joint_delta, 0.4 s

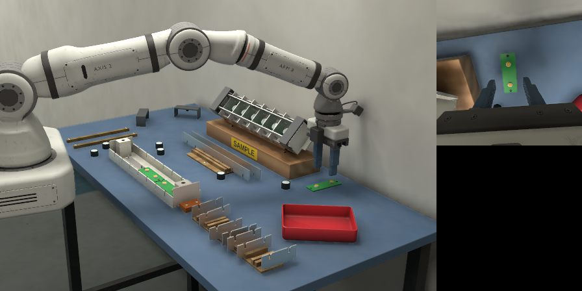R joints 8 73 40 0 67 -18, 803 -110 55, 1 0 -100, 17 -99 0, 50. Torso joints 532. Base. Camera 35 -1371 670, 33 87 -36, 94 -35 0

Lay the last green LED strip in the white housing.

R500527486500487501500 B500500500
